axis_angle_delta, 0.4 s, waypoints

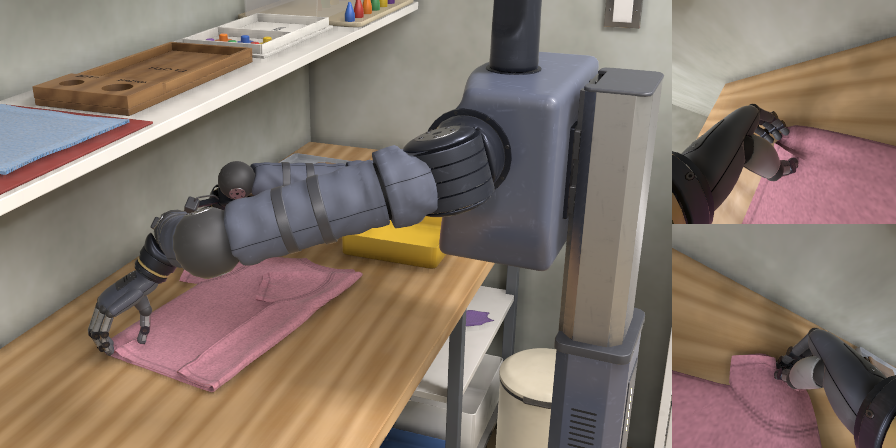R 700 -92 17, 0 0 -100, 97 -26 0, 0, tips 15 40 125, 21 53 126, 4 49 125, -12 47 121, -27 49 109. L 641 236 18, 0 0 -100, -73 -68 0, 39, tips 15 -20 124, 21 -74 125, 4 -74 125, -13 -75 121, -28 -76 109. Base. Camera -294 1288 798, 41 -83 -39, -90 -44 -2

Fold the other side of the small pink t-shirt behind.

right position: 0.0 0.0 -0.1; thumb: 0.6 4.1 -2.4; index: -0.3 -2.6 -1.2; middle: 0.2 -1.0 -0.5; ring: 0.0 0.0 0.0; little: 0.0 0.0 0.0
left position: 0.0 0.0 -0.5; gripper: 3.9; thumb: 0.0 0.0 0.0; index: -0.1 0.0 0.0; middle: 0.0 0.0 0.0; ring: 0.0 0.0 0.0; little: 0.0 0.1 0.0
base: 0.0 0.0 0.0
